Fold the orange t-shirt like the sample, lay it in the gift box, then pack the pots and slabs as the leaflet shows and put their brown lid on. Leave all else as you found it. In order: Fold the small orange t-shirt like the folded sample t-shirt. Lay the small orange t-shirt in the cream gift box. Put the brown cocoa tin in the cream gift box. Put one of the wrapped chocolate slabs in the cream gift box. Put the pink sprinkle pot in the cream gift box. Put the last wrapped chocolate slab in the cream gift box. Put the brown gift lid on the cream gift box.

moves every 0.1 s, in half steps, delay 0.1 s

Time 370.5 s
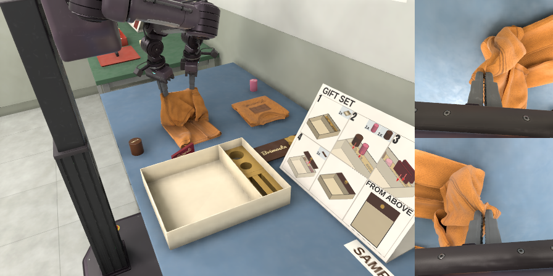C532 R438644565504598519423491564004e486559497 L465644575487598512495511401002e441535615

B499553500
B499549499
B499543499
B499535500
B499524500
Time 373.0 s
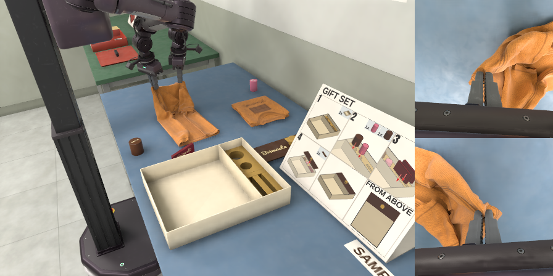C532 R424653597506599512423497564003e466563536 L450653608490599505496505400002e422540652

R493542510493500496500 L492540515493500496500
R493542510495500497500 L491540513493500496500
R493542510495500497500 L493542510495500495500
R493542512 L491544511495500497500
R493540512498500499500e471530508 L493542512e481538507
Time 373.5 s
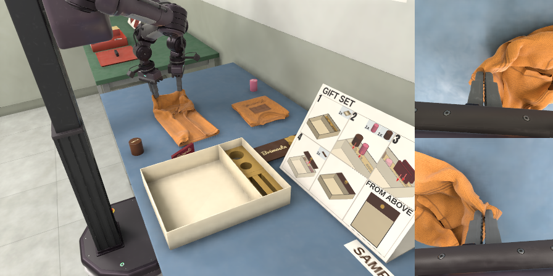C532 R422665601509599506423503564003e458568542 L448665612493600499495499400002e418546656

R494538508498500499500e469538500 L494538510498500499500
R494534508498500499500e470536498 L492534508
R495526505e477526498 L495526505498500499500
R496518501e485518498 L496518501
Re493508498
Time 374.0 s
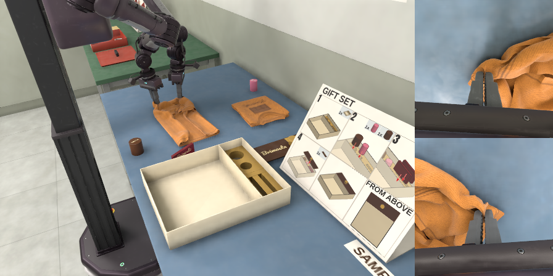C532 R421673603509599504423505564003e452576542 L447673615494600497495497400002e415552656

R499502498 L499500498
hold
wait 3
R499498496 L499498496
R501498496
R501498496
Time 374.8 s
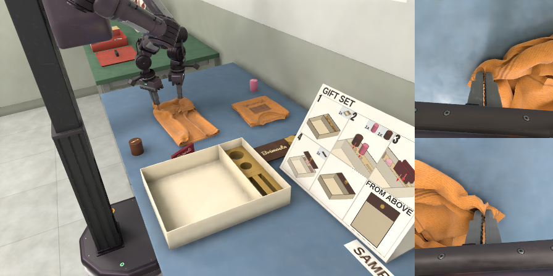C532 R421674603509599504423505564003e451577541 L447674615494600497495497400002e415553656

hold
hold
R499498498500500500516 L499498496500500500518
hold
hold
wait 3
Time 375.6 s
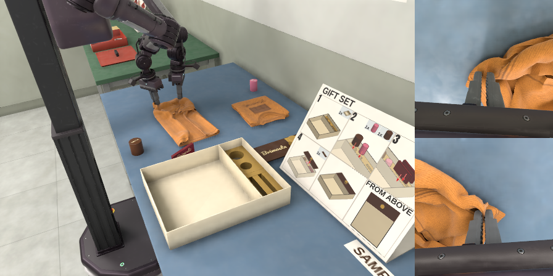C532 R421674603509599504423504564003e451577541 L447674615494600497495497400014e415553656

hold
hold
hold
hold
R499500496499500498516 L498498499500500500516
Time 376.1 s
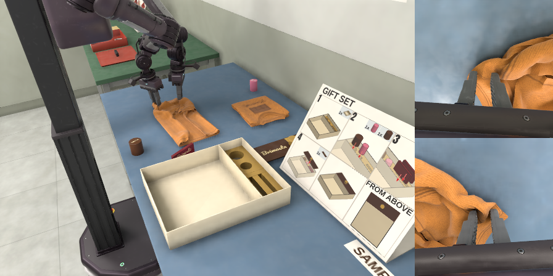C532 R421674603509599504423504564019e451577541 L447674615494600497495497400020e415553656

hold
hold
R498498499
hold
hold
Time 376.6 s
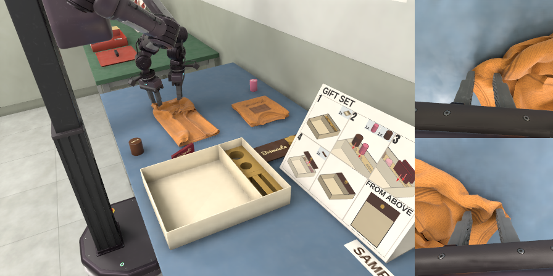C532 R421674603510599504423505564035e451577541 L447674615494600497495497400036e415553656

R499498498500500500506 L499500498502500499506
hold
hold
hold
R499496496 L499496498
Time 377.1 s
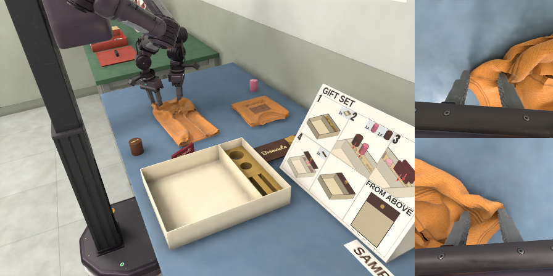C532 R421674603510599504423505564041e451577542 L447674615494600498495497400042e415553656

R499484496 L499482498
R497468497 L501466498
R496452495 L502452499
R497444490500498500500 L502444499500498500500
R503452487499494502500 L502450499500488500500
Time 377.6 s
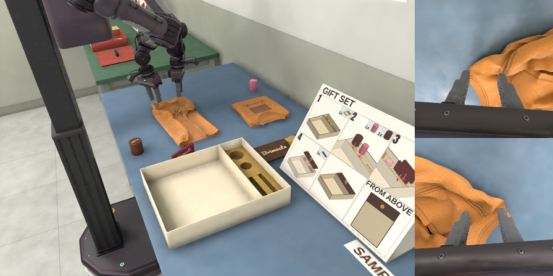C532 R421666603510599504423505564041e454575541 L448666615494600498496497400042e414547659

R504464484499488502500 L499464498502478499500
R508472477499486502500e526482489 L498472499502472499500
R511474472497486503500e530472489 L500474500501470498500
R515478465497486503500e536464488 L498478501501468498500
R516480460497484503500e539460485 L498480501503468497500
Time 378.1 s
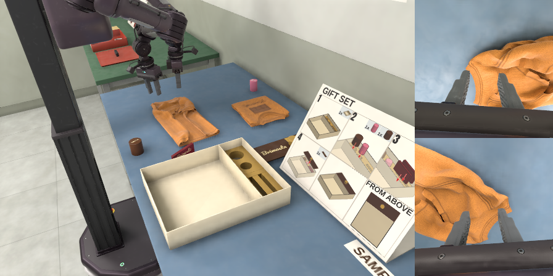C532 R423658598507600503417504556041e459570538 L448658615495600497516498401042e411545662

R517484458497484505500e538460481 L497482503504470499500
R519484455497484505500e537456477 L499484502502470499500
R521486455497486503500e535458476 L498486501501470498500
R522488452497486503500e531466470 L496488501501470498500
R521490455497486503500 L496490501502470499500
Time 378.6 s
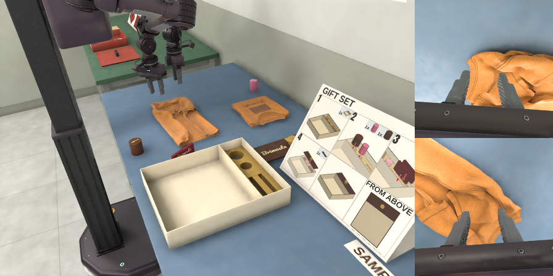C532 R429653586503600502409502542041e471558531 L448653617498600498546499411042e407544665

R520490459497484503500 L498490501504470499500
R518492462497484503500 L500492500503468497500
R517494464499484502500 L499492498501468498500
R516494468501484502500 L498494499500470500500
R517494470500484500500 L497494497500470500500
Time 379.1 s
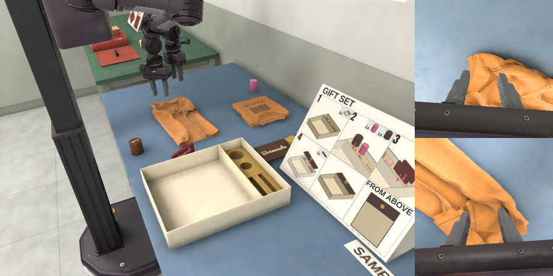C532 R434651576501600500404501528041e476554521 L448651617500600500571500429042e405545666

R517494472500482500500 L495494495502470499500
R517494472500482500500 L495492495502470499500
R520494474500484500500 L494492493500470500500
R520494474500482500500 L494494493500470500500
R520494474500482500500 L492496494500468500500
